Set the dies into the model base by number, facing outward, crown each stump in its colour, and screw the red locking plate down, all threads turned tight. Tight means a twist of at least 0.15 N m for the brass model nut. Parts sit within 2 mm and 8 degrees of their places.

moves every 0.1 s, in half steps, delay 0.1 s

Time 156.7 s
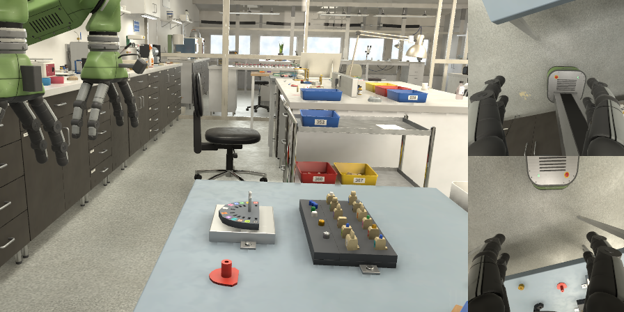C513 R430540395500600500531500595126t518426647i518574647m482574647r482426647e355492393 L438540476500600500469500405126t518574647i518426647m482426647r482574647e364493487

R498498499 L498498499
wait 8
R498498501501496498500 L499500502
R493490509499478496500t500506500i500494500m500494500r500506500 L510496507
R489482518496460493500t500512500i500489500m500489500r500511500 L521494514
R488476521494450490500t500511500i500489500m500489500r500511500 L528492518
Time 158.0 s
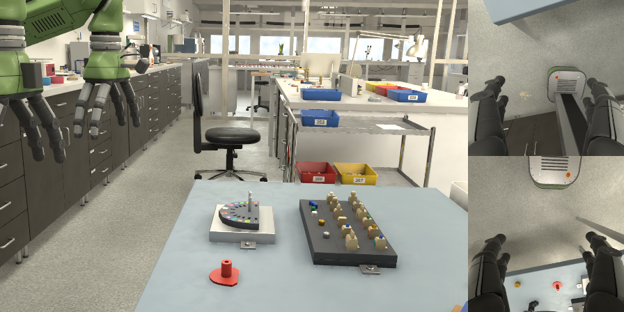C513 R430539396502600500522500598125t518430647i518570647m482570647r482430647e354492394 L440539477500600500469500405126t518574647i518426647m482426647r482574647e365493487

R488474521495446488500t500509499i500489499m500489499r500511499 L530492519
R488474521497446489500t500506500i500489500m500489500r500511500 L532492519
R488476521496446491500t500505500i500489500m500489500r500511500 L530492519
R488476520496448491500t500506500i500488500m500488500r500512500 L530492519
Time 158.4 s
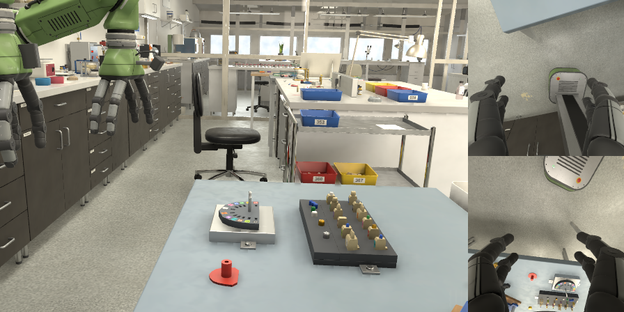C513 R428533400510599499485503599098t518442647i518556647m482556647r482444647e348492394 L447538481500600500469500405126t518574647i518426647m482426647r482574647e371492486

R488476520494448490500t500507500i500489498m500489498r500511498 L530490519
R488476520495448488500t500508500i500489494m500489494r500511494 L530490519
R488474521497446489500t500508500i500488488m500488488r500512488 L530492519
R488476521496446491500t500508498i500487486m500487486r500513486 L530492519
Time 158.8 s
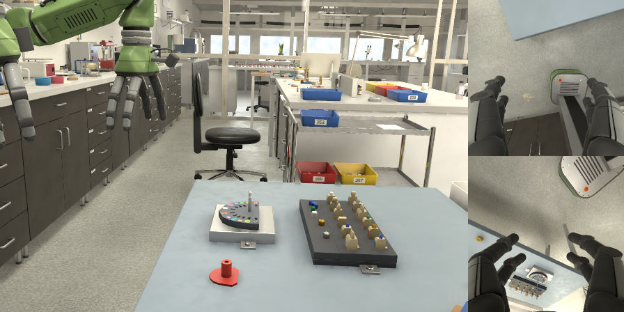C513 R426529404518598500449509586075t518450647i518541643m482541643r482459643e343491395 L453537485499600500469500405126t518574647i518426647m482426647r482574647e378491486

R488476520496446491500t500509494i500489489m500489489r500511489 L530492519
R488476520496448491500t500509491i500490495m500490495r500510495 L530492519
R489476518497450489500t500510488i500490498m500490498r500510498 L527492516
R489480516496458491500t500511490i500488500m500488500r500512500 L516494511
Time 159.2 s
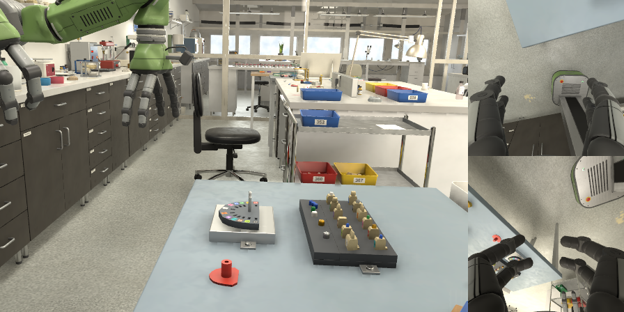C513 R424524409524597505422516561050t518462640i518527631m482527631r482473631e338490394 L460536489500600500468500405126t518574647i518426647m482426647r482574647e384490487

R492486512498468493500t500510493i500489500m500489500r500511500
R494492507499482498500t500508497i500495500m500495500r500505500
Rt500508499i500496500m500496500r500504500
Rt500510500
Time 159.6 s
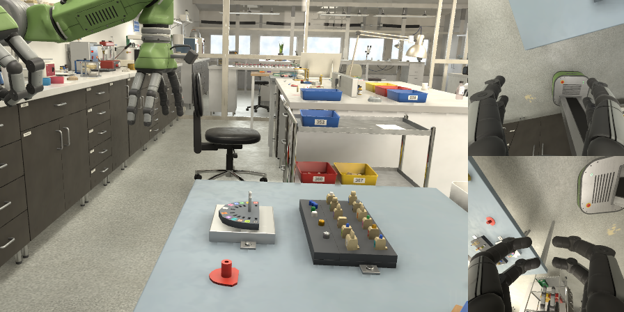C513 R423521411526596509412520544027t518474631i518517631m482517631r482483631e336489394 L461535490500600500469500405126t518574647i518426647m482426647r482574647e386489488

Rt500501499i500497499m500497499r500503499
Rt500505497i500490495m500490495r500510495
Rt500504500i500500499m500500499r500500499
R496498499t500505499i500496498m500496498r500504498 L496498499
